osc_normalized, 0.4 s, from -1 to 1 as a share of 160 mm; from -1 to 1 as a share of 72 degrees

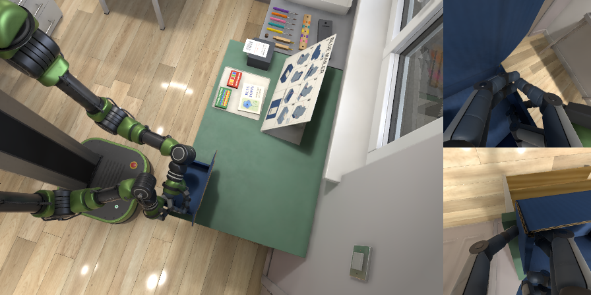R 542 -66 789, 33 14 -93, -2 99 14, 6, tips 0 -4 143, 12 19 146, -12 18 146. L 600 -59 854, 38 -60 -70, -58 -75 33, 0, tips 0 4 145, 12 -4 147, -12 -7 146. Base. Camera 738 -102 1995, -5 28 -96, 95 29 3

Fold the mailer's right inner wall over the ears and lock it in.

[0.000, 0.000, 0.000, 0.000, 0.000, 0.000, 0.99, 0.000, 0.000, 0.000, 0.000, 0.000, 0.000, 0.000, 0.000, 0.000, 0.002, 0.001, -0.125, 0.000, 0.000, 0.000, 1.00, 0.000, 0.000, 0.000, 0.000, 0.000, 0.000, 0.000, 0.000, 0.000, 0.001, 0.001, 0.001]
